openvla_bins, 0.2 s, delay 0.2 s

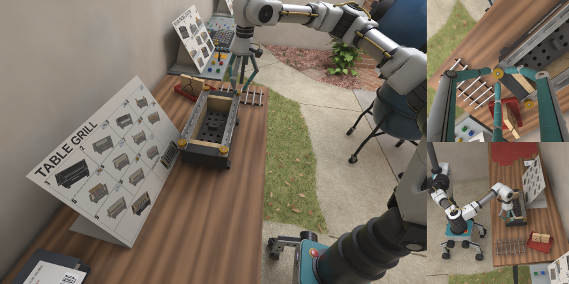R 101 -221 874, -2 71 70, -100 5 -8, 36, tips 0 -24 199, 21 12 200, -21 12 200. Base. Camera 1462, 3 -71 -70

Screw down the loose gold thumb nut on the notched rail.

128 130 130 130 66 67 52 128 128 128 128 128 128 128 128 128 128 128 128
